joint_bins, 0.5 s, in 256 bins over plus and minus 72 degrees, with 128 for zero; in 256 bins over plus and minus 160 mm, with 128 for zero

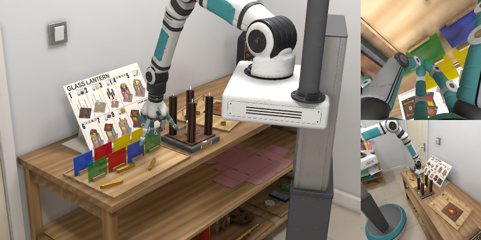R joints 36 67 90 4 18 -14, 517 -326 83, 8 -4 -100, 90 -43 9, 0, tips 0 -6 145, 107 -35 134, 6 7 147, -5 7 147, -103 -33 138. Torso joints 860. Base. Camera -44 1577 988, 21 -90 -39, -97 -24 1

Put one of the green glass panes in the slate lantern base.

129 108 140 125 137 135 46 128 128 128 124 129 132 128 128 128 128 128 128 130 129 130 128 128 128 128
